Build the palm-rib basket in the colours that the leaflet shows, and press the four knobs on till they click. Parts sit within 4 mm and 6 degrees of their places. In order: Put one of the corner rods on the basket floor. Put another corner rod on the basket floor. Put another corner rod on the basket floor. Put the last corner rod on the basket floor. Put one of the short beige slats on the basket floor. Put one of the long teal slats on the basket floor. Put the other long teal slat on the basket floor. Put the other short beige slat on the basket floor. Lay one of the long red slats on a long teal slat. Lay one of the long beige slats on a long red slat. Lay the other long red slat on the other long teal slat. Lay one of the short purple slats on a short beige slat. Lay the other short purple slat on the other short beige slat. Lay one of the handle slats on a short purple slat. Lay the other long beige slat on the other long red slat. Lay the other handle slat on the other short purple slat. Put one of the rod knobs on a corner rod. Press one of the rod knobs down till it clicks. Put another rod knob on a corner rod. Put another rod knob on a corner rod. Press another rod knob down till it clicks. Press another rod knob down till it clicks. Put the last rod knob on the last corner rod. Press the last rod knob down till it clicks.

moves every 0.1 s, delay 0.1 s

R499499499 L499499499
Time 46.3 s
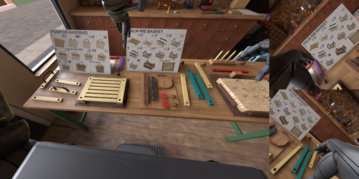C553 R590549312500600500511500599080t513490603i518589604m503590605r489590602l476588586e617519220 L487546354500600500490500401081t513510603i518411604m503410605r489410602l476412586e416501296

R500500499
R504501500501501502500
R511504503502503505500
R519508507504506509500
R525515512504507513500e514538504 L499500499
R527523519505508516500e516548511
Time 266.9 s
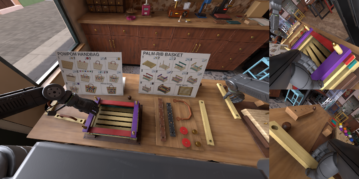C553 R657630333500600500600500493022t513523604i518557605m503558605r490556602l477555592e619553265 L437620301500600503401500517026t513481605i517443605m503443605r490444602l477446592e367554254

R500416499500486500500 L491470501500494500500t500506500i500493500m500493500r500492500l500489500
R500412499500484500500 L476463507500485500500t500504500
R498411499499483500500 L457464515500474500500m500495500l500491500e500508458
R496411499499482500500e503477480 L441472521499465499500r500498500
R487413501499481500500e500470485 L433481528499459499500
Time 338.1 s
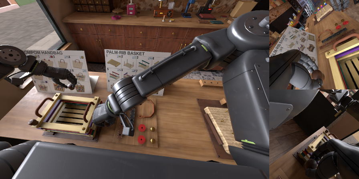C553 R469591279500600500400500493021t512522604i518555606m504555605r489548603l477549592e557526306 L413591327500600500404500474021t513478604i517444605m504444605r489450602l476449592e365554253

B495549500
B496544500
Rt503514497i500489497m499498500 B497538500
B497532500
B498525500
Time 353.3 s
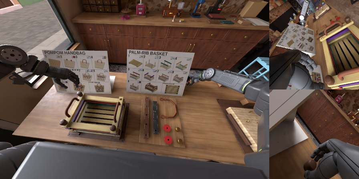C553 R605637372500600499481501598027t513519605i517559605m503559605r489560603l477561592e606561283 L415590326500600500403500474038t512486605i518435605m504435605r489435602l476434592e367553253

Rt500505500i500495500m500495500r500494500l500495500
Rt499500500i500497500m500498500l500495500
Rt500505499i500498499m500499499r500496500l500495500
Rt500510498i500497499m500499499
Rt501514496i500496498m500498498
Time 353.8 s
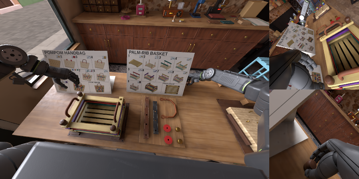C553 R605637372500600499481501598022t513521605i517556605m503556605r489552603l477554592e606561283 L415590326500600500403500474038t512486605i518435605m504435605r489435602l476434592e367554253

Rt501512497i500495499
Rt501511497i500492498m501494499r500498500l500498500
hold
Rl500499500
Rm500494498
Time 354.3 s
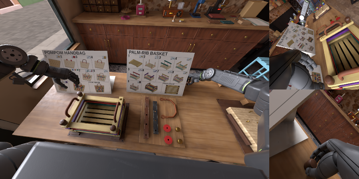C553 R605637372500600499481501598020t513523604i518556605m503557606r489550603l477552592e606561283 L415590326500600500403500474038t512486605i518435605m504435605r489435602l476434592e367553253

hold
hold
R500489498
R502478498
R514472497
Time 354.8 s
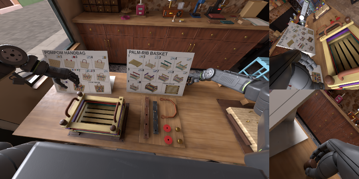C553 R605637372500600499481501598020t513523604i518556605m503556606r489550603l477551592e607560283 L415590326500600500403500474038t512486605i518435605m504435605r489435602l476434592e367553253

R525474495
R531479488500499500500e510493489
R527483480500498500500e514491481
R505483466500495500500 Le501501501
R480482454500493500500
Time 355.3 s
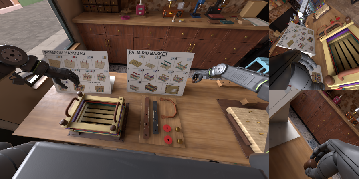C553 R613628369500600499480501598020t513523604i518556605m503556606r489550603l477551592e611556278 L415591326500600500403500474038t512486605i518435605m504435605r489435602l476434592e367553253

R456482444500490501500
R442481440500489501500
R436481439500487501500
R433481439499486501500
R433482440499485501500
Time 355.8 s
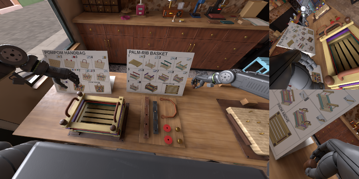C553 R598620349501600500468500595020t513523604i518556605m503556606r489550603l477551592e621548260 L415590326500600500403500474038t512486605i518435605m504435605r489435602l476434592e367554254

R432482441499484501500
R429481445499484501500t501512497i499496499
R426480450499484501500
R422480458499483501500
R418481465499483501500
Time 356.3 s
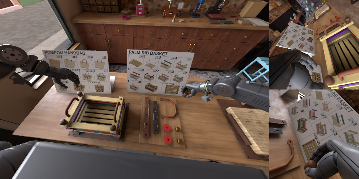C553 R567612325501600500447500585019t514523604i517554605m503556606r489550603l477551592e624548249 L415590327500600500403500474038t512486605i518435605m504435605r489435602l476434592e367554254

R415481475500483501500e484484549
R413482482500483501500e475479563
R412482490500483501500t499511497e464477573
R411482496499484501500e453478577
R410481501500484501500e445481575
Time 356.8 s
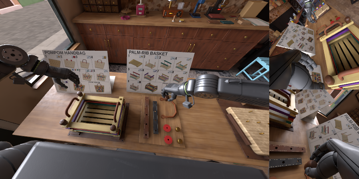C553 R537605317501600500430500572019t514523604i517554605m503556606r489550603l477551592e617542267 L415590327500600500403500474038t512486605i518435605m504435605r489435602l476434592e368554254

R410481503500485502500e437482569
R410481503500486502500e430484562
R411482502500487502500e427485553
R414484502500488501500e425489545
R420488502501490501500e427495536
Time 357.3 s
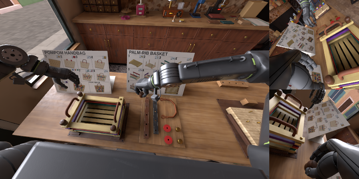C553 R501598319501600500417501556019t514523604i517554605m503556606r489550603l477551592e592535294 L415591326500600500403500474038t512486605i518435605m504435605r489435602l476434592e368554254

R437498501501492501500e442501526
R457507500
R477509499500497502500
R490506499t499511497m501493497
Rt499509497i500497499
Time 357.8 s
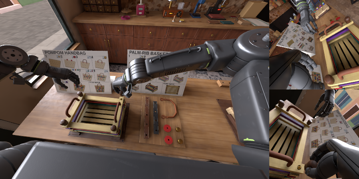C553 R477598320500600500412500547019t514523604i517554605m503556606r489550603l477551592e571535305 L415591326500600500403500474038t512486605i518435605m504435605r489435602l476434592e368554253

Rt498507499i500498500m501494498
Rt499507498
Rt499508498
R500503498
R499508496
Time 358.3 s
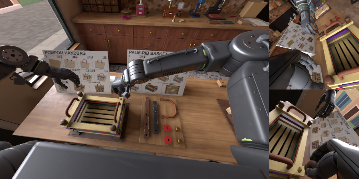C553 R476598320500600500412500547020t513522604i518554605m504556606r489550603l477551592e570535305 L415591326500600500403500474038t512486605i518435605m504435605r489435602l476434592e368554254

R499513495
R499516496t500509498
R499516497i500497499
R500514498
R500511498t500510498
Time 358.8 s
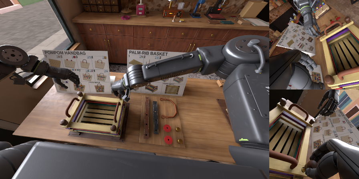C553 R476603319499600500412500547020t513523604i518554605m504556606r489550603l477551592e570539306 L415591326500600500403500474038t512486605i518435605m504435605r489435602l476434592e368554254

R501509498i499497499
R501507499
R501506500m500493497
R501504500
hold
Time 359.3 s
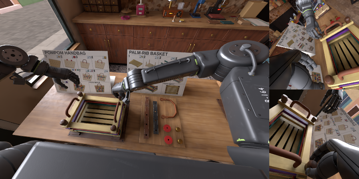C553 R476607319499600500412500547020t513523605i517554605m503556605r489550603l477551592e569542307 L415591326500600500403500474038t512486605i518435605m504435605r489435602l476434592e368554254

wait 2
Rt500505499i500499500m500497499
R501499499t500499500i500499500m500499500
R501497499i500501500m500501500r500501500l500501500
R501495499t500498500i500502500m500502500r500502500l500502500
R500489500t500498500i500503500m500503500r500503500l500503500
R497485502t500497500i500503500m500503500r500504500l500504500
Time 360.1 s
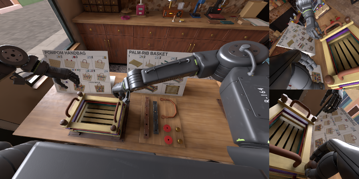C553 R476607319499600500412500547024t513520605i517555605m503558605r489551603l477553592e569541307 L415591326500600500403500474038t512486605i518435605m504435605r489435602l476434592e368554253

R490486507t500493500i500508500m500507500r500509500l500510500e488489501
R484492511m500505500r500509500l500511500
R485499510t500496500i500506500r500510500l500510500
R491504506
R498507502
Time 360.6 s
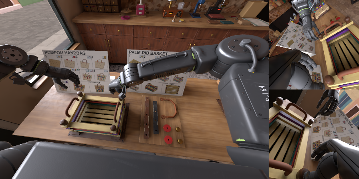C553 R471603323500600500412500547037t513514605i517564605m503564605r489562603l477565592e564539308 L415591326500600500403500474038t512486605i518435605m504435605r489435602l476434592e368554254

R501508499
R502510499
R501511499
Rt501502500
R501509500t501503500
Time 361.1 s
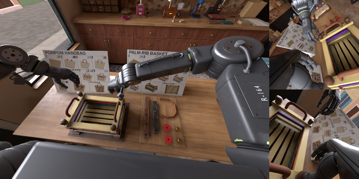C553 R470604323500600500411500547040t511512604i517564605m503564605r489565603l477566592e563539309 L415591327500600500403500474038t512486605i518435605m504435605r489435602l476434592e368554254

R502503500
R502497501t503504500
R502496500t503505500
R502496500
R501497498501500501500t501502500
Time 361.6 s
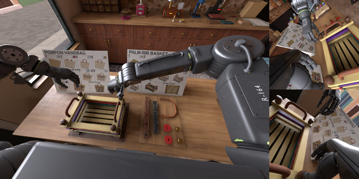C553 R471603323500600499412500547037t513515604i517564605m503564605r489565603l477566592e564539308 L415591326500600500403500474038t512486605i518435605m504435605r489435602l476434592e368554253

Rt499499500
hold
R501499499t499498500
hold
R501497499 L501499501
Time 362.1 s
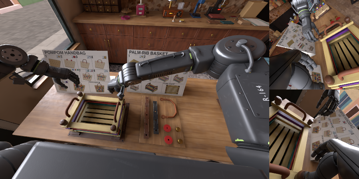C553 R471603323500600500412500547037t513515604i517564605m503564605r489565603l477566592e564539308 L415591326500600500403500474038t512486605i518435605m504435605r489435602l476434592e368554254

R501486499 L502494509
R501472499 L503489520
R501450499e504469492 L505480536
R501432499e504461489 L507474550
R501421499e504460487 L508470558
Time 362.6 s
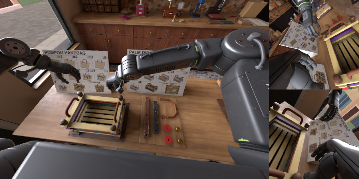C553 R471590323500600500412500547037t513514604i517564605m503564605r489565603l477567592e566531306 L416586336500600499403500474038t512486605i518435605m504435605r489435602l476434592e370549264

R501420498e503464487 L508469559
R501432498e501472489 L507474549
R501448497e499480492 L506480537
R500468498e498489495 L504488521
Le507493511
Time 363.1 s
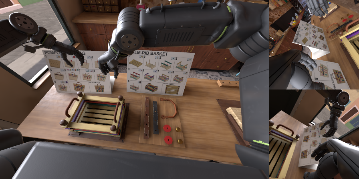C553 R471564323500600500412500547037t513514604i517564605m503564605r489565603l477567592e566519301 L418576355500600499403500475038t512486605i518435605m504435605r489435602l476434592e377540281

hold
hold
hold
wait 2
R502500498
hold
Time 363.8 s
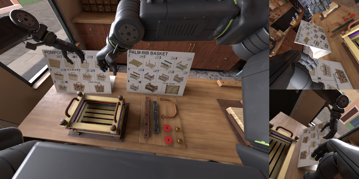C553 R471563323500600500412500547037t513514604i517564605m503564605r489565603l477567592e566519301 L418576356500600500403500474038t512486605i518435605m504435605r489435602l476434592e378539281

R502500499
R502500499
hold
hold
hold
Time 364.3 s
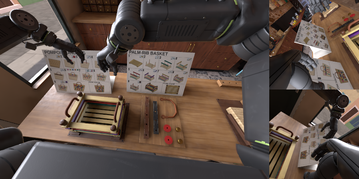C553 R471563323500600500412500547037t513514604i517564605m503564605r489565603l477567592e566519301 L418576356500600500403500474038t512486605i518435605m504435605r489435602l476434592e378539281

hold
hold
hold
hold
hold
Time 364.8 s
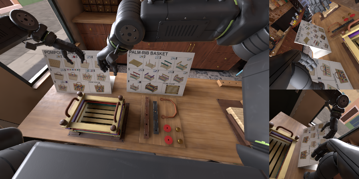C553 R471563323500600500412500547037t513514604i517564605m503564605r489565603l477567592e566519301 L418576356500600500403500474038t512486605i518435605m504435605r489435602l476434592e378539281

done
